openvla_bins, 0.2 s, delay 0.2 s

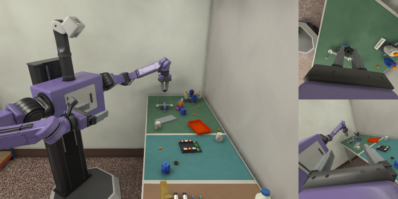R -225 44 830, 49 -28 82, 86 29 -42, 94. L 122 -81 1572, 2 92 39, 97 -12 23, 26. Camera 667, -1 -92 -39

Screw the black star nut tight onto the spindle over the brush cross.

128 128 128 128 128 128 255 128 151 125 129 119 125 44
